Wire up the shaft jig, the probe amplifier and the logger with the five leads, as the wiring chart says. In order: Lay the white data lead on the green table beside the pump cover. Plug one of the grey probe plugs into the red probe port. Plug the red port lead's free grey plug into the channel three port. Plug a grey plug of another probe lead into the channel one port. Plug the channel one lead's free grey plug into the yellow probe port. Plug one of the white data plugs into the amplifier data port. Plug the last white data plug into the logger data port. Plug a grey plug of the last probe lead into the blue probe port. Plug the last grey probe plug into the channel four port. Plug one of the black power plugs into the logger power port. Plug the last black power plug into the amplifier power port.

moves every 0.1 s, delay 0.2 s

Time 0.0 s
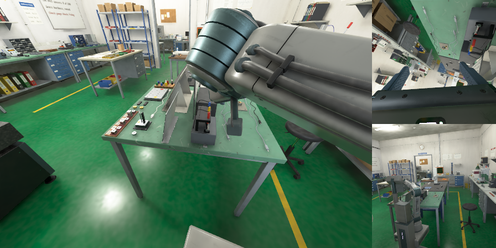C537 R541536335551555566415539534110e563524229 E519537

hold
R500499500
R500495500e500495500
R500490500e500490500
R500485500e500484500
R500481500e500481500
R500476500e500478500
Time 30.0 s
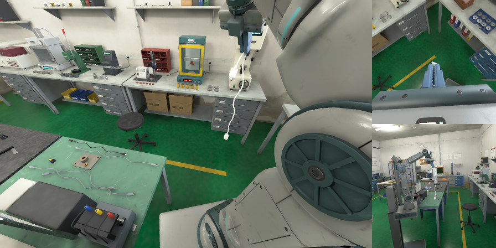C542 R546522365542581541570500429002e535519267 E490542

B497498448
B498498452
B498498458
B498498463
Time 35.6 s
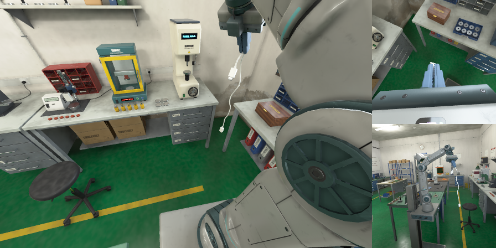C542 R545522365542581542571500429002e535519267 E490542

B503501499
hold
B501501501
hold
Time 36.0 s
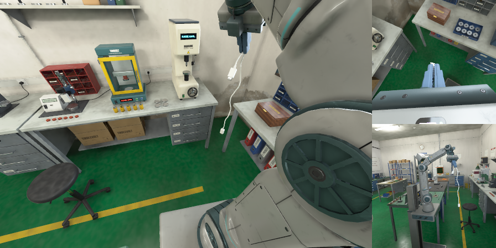C542 R545522365542581542571500429002e535519267 E490542

B501501502
hold
B502501501
hold
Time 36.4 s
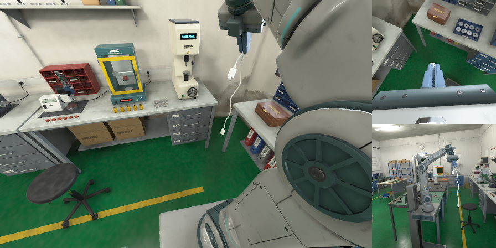C542 R545522365542581542571500429002e535519267 E490542

B502501499
B502501499
B503501499
B503501499
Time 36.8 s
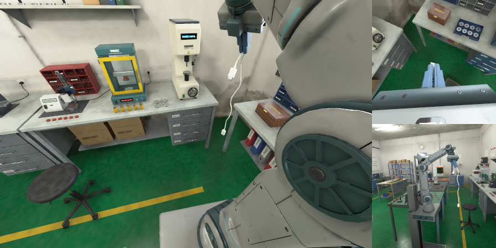C542 R545522365542581542571500429002e535519267 E490542

B504501498
B504501498
B504501498
B504501498
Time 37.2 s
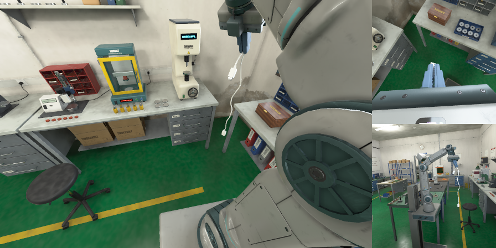C542 R545522365542581542571500429002e535519267 E490542

B505501498
B505501498
B505501498
B505501498
